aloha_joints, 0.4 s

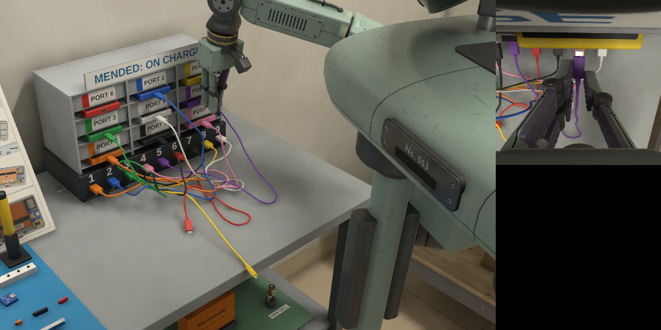R joints 33 105 -78 88 99 -94 35, 786 142 156, 16 7 -98, 40 -92 -1, 12. Torso joints 616. Base. Camera -392 490 737, 80 -29 -52, -33 -94 2
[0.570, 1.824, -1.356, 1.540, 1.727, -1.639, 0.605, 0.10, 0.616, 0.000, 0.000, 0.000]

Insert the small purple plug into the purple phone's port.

[0.548, 1.819, -1.359, 1.501, 1.720, -1.642, 0.562, 0.00, 0.616, 0.000, 0.000, 0.000]
